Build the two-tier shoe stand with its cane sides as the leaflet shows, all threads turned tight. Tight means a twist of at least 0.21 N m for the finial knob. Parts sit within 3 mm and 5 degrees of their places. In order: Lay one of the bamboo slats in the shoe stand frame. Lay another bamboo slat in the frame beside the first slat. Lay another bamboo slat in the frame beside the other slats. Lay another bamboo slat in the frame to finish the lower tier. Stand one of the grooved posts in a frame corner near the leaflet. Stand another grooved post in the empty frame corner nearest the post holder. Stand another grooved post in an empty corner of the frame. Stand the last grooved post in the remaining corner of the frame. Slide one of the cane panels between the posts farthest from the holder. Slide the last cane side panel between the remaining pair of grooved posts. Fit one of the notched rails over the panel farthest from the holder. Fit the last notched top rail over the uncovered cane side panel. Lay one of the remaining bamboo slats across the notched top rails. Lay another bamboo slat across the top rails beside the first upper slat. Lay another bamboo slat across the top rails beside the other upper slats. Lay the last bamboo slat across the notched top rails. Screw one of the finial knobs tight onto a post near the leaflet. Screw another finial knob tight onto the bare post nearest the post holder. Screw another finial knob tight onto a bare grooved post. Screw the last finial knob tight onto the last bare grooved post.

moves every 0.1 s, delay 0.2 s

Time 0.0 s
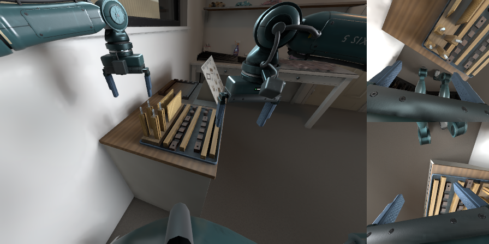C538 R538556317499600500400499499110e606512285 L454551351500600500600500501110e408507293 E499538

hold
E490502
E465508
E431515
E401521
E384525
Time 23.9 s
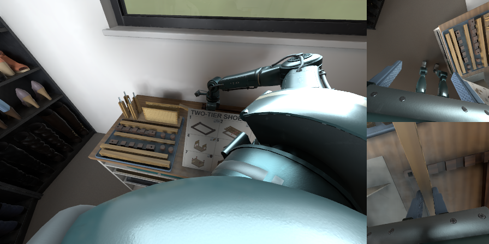C547 R538634384499600501521499598021e581541336 L384548294500600500575500566110e387504220 E458547

hold
hold
hold
hold
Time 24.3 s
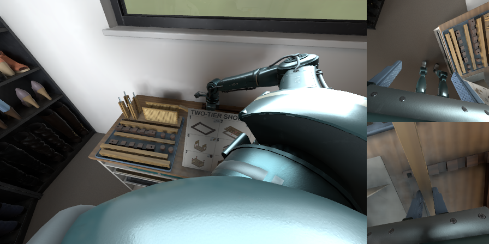C547 R537635384500600501521499598021e581541336 L384548294500600500575500566110e387504220 E458547

R499499500
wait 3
R505497499
R512495498500500499500
R522496496499500496500
R530499493498500493500
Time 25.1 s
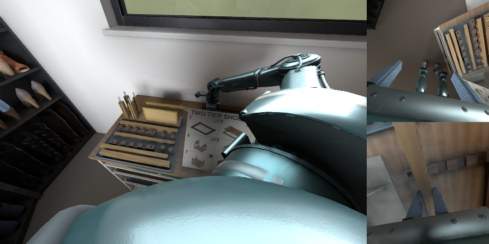C547 R540633384500600501521499598021e583541334 L384548294500600500575500566110e387504220 E458547

R536503492498500490500
R540506491497500488500
R542507491497501487500
R541506491497501487500
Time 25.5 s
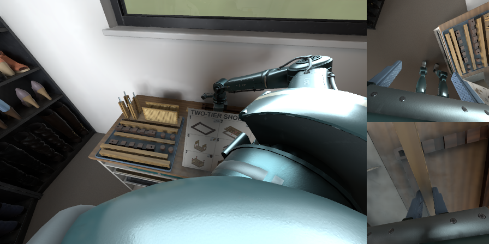C547 R555634380514599498521500598021e587541331 L384548294500600500575500566110e387504220 E458547

R532504492498500489500
R522503495498500493500
R511501498499500496500
hold
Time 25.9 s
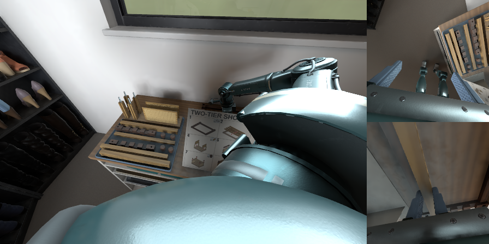C547 R569637377529595493521500598021e589542330 L384548294500600500575500566110e387504220 E458547

hold
R499509499498500501500
R499517499495500501500
R499519499494500501500
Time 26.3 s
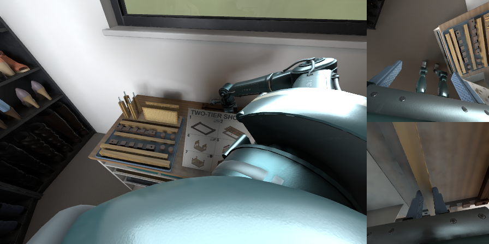C547 R570638377530595493521501598021e588542331 L384548294500600500575500566110e387504220 E458547

R499515499494500501500
R500510499492500502500
R500506500491500502500
R499506500494500501500
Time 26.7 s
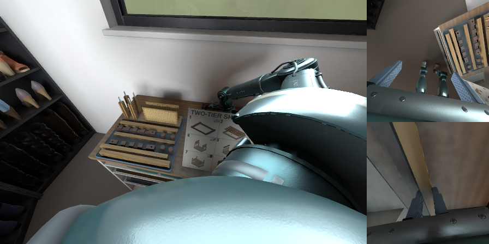C547 R569645376528594482521512597021e581544335 L384548294500600500575500566110e387504220 E458547

R499506500
hold
R500501501
R500500502
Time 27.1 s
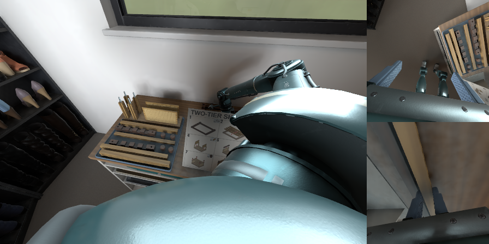C547 R569647376527594477521517596021e578546337 L384548294500600500575500566110e387504220 E458547

R500500502
R500500502
R500500502
R500500502501500500500
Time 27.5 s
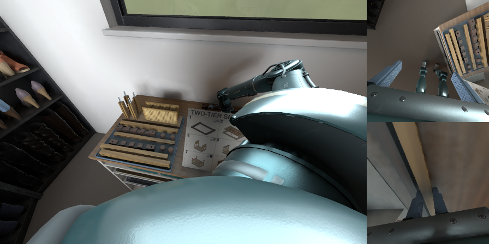C547 R569647377527594477521517596021e577546338 L384548294500600500575500566110e387504220 E458547

R500501501503500500500
R501502501506500499500
R501503500509500498500
R500503499510500498500
